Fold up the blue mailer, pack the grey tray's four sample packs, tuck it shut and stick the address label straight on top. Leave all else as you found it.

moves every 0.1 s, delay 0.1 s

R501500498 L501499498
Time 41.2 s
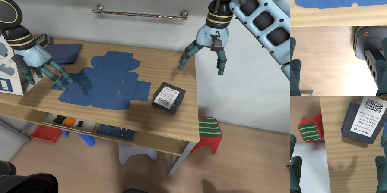C549 R552566348500600500403500522111t519434631i519566631m481566631r481434631e589542288 L421577339500600500597500477112t519566631i519434631m481434631r481566631e386553279

R501498498 L501497498
R501493498e499493501 L501493499e501495502
R501485499e499486501 L501486499e500488502
R501478499e499478500 L500478498e500478501
R501472498e498473500 L500472498e501477503
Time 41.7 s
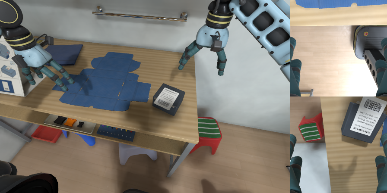C549 R552566348500600500403500522111t519434631i519566631m481566631r481434631e589542288 L421577339500600499597500477112t519566631i519434631m481434631r481566631e386554279

R501469498e497472500 L500469498e502476504
R500471498e497474501 L501471499e502477504
R500472499e498474501 L501472499e501475502
R501474499e499474501 L501473498e501475502
R501474499e499473500 L501473498e501475501
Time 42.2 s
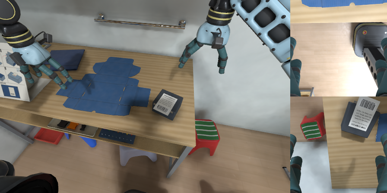C549 R552564348500600500403500522111t519434631i519566631m481566631r481434631e588541288 L421575339500600500597500477112t519566631i519434631m481434631r481566631e386553279

R501475498e499475500 L501474498e501476501
R501475498e499475500 L501475498e501477502
R501476498e499476500 L501476498e501478502
R501478498e499478501 L500478499e501480501
R501476498e499477501 L500476499e501478502
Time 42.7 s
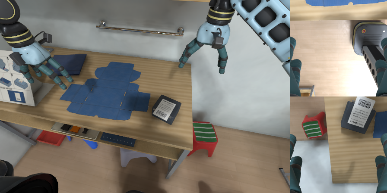C549 R552564348500600500403500522111t519434631i519566631m481566631r481434631e588540288 L421575339500600500597500477112t519566631i519434631m481434631r481566631e386553279

R501474498e499475501 L501474498e501476502
R501475499e499475500 L501475498e501477501
R501481498e500478500 L501480498e500477499
R501489498e500486500 L501488498e500485499
hold
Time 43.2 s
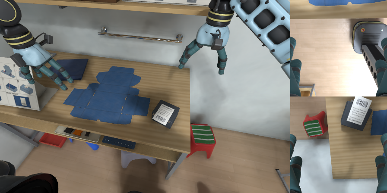C549 R552565348500600500403500522111t519434631i519566631m481566631r481434631e589541288 L421576339500600500597500477112t519566631i519434631m481434631r481566631e386553279

hold
hold
hold
B500504500
B500511500
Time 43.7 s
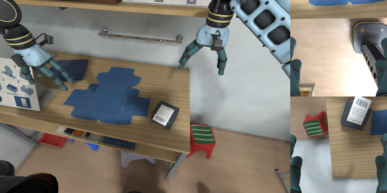C549 R552565348500600500403500522111t519434631i519566631m481566631r481434631e588541288 L421576339500600500597500477112t519566631i519434631m481434631r481566631e385553278

B499519500
B499526500
B499533500
B499540500
B499545500
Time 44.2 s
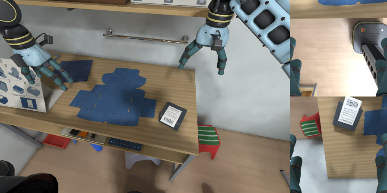C549 R552565348500600500403500522111t519434631i519566631m481566631r481434631e588541288 L421576339500600500597500477112t519566631i519434631m481434631r481566631e385553278

R499499499 L499500499 B499550500
B499554500
B498557499
B498559499
B498561500
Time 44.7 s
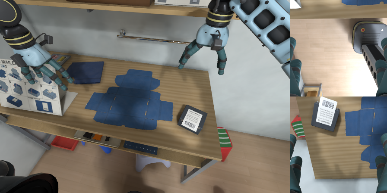C549 R552565348500600500403500522111t519434631i519566631m481566631r481434631e589541288 L421576339500600500597500477112t519566631i519434631m481434631r481566631e386553278

B499562500
B499562500
B498560500
B498557500
B499554500
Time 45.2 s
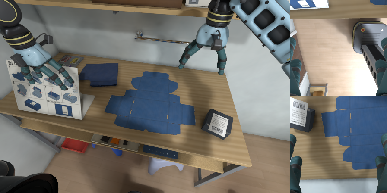C549 R552565348500600500403500522111t519434631i519566631m481566631r481434631e590541287 L421576339500600499597500477112t519566631i519434631m481434631r481566631e387553278

B499550500
B499545500
B499540499
B499533499
B499526500
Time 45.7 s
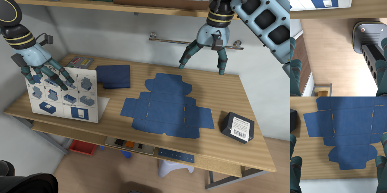C549 R553565348500600500403500522111t519434631i519566631m481566631r481434631e590541287 L421576339500600499597500477112t519566631i519434631m481434631r481566631e387553278

B499519501
B499512500
hold
hold
hold
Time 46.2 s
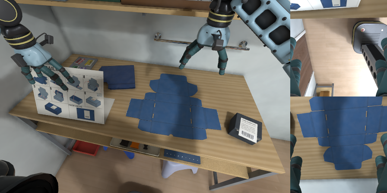C549 R553565348500600500403500522111t519434631i519566631m481566631r481434631e590541288 L421576339500600500597500477112t519566631i519434631m481434631r481566631e387553279

hold
hold
hold
R499500498500499501500
R497502498500496503500
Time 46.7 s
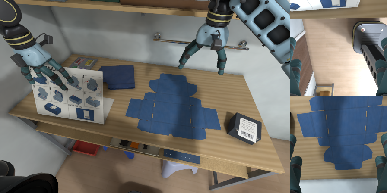C549 R552565348500600500402500522111t519434631i519566631m481566631r481434631e589541288 L421576339500600500597500477112t519566631i519434631m481434631r481566631e386553278

R490506498500492508500e501504500
R480509499500486514500e502503500
R469511498500480521500e504507498
R458510496502474528500e505509499
R450507494504471535500e507512498
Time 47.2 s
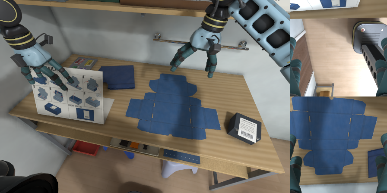C549 R541569347477597497403477499111t519434631i519566631m481566631r481434631e590543288 L421576339500600500597500477112t519566631i519434631m481434631r481566631e386553279

R444501493507471542500e510514496
R441492493510473549500e511517495
R442480495514478554500e511519495 Le502503503
R449468502517486558500e512521495
R460458513519497560500e513521493
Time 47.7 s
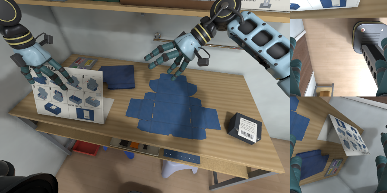C549 R512562346415552491456421456111t519434631i519566631m481566631r481434631e595550286 L421576339500600500597500477112t519566631i519434631m481434631r481566631e386553279

R476453528520510559500e514521491
R495454546521525553500e514519491
R517465564518540543500e514516491
R536486576513551529500e513516490
R550517578504557513500e511513492
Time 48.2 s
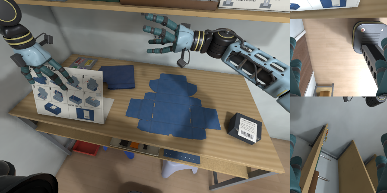C549 R511545368406489533489419443111t519434631i519566631m481566631r481434631e600556283 L421576339500600500597500477112t519566631i519434631m481434631r481566631e386553279

R555549569496556495500e509510493
R551576550488549479500e506507495
R546595528481539465500e503507497
R548605507475529456500e503505497
R559610489469521453500e505503496
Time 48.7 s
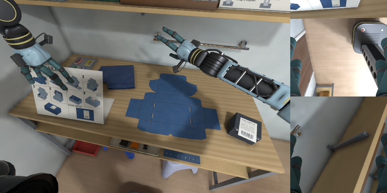C549 R534577391451521584434428480111t519434631i519566631m481566631r481434631e603560280 L421576339500600500597500477112t519566631i519434631m481434631r481566631e386553279

R572607475465514455500e507505494
R580597464463510459500e508505493
R578585454462505465500e508507492
R569569449464502472500e507507493
R557554449467499478500e506507493
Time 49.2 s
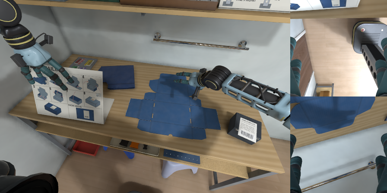C549 R567620376492579561404478516111t519434631i519566631m481566631r481434631e608563276 L421576339500600500597500477112t519566631i519434631m481434631r481566631e386553279

R543540454472498484500
R531527463478498489500
R520517474485498493500
R511508486491499496500
hold
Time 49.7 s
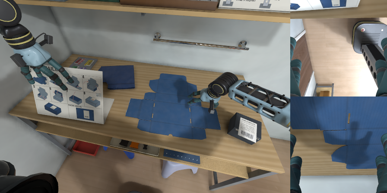C549 R581633361505594535401499516111t519434631i519566631m481566631r481434631e610564274 L421576339500600500597500477112t519566631i519434631m481434631r481566631e386553279

R501500498
hold
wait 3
R501499498
R501499497
hold
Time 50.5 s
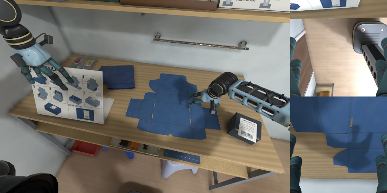C549 R581633360506594533401500516111t519434631i519566631m481566631r481434631e610564274 L421576339500600500597500477112t519566631i519434631m481434631r481566631e386553279

hold
hold
L515509504501510502500e505507511
L530518509501520503500e512515522
L541524513501529505500e519518532
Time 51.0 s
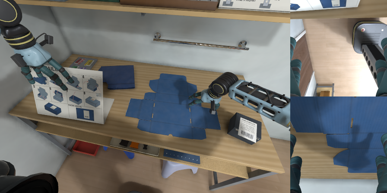C549 R581633360506594534401500516111t519434631i519566631m481566631r481434631e610564274 L425579341498600500595502467112t519566631i519434631m481434631r481566631e388555282

L543526514501532506500e519514530
L543525513502535506500e519508527
L543525512502537506500e519504525
L542525512502540506500e521506525
L542526512502543507500e523509525
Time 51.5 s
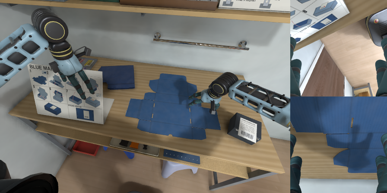C549 R581633360506594534401500516111t519434631i519566631m481566631r481434631e610564274 L442590346491599504568509427112t519566631i519434631m481434631r481566631e396560294

L542526513502545507500
L542526513502547507500
L542526513502548507500
L541526512503550508500
L540526512503550508500
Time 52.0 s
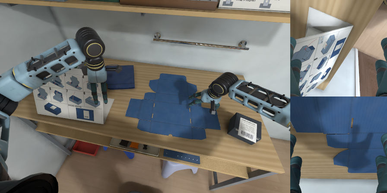C549 R581633360506594533401500516111t519434631i519566631m481566631r481434631e610564274 L460601353486598515503515401112t519566631i519434631m481434631r481566631e407565304

L540526513503550508500
L540526513502549508500
L541526513502549507500e523506512
L541526513502547507500e523505511
L540526513502546507500e525508510
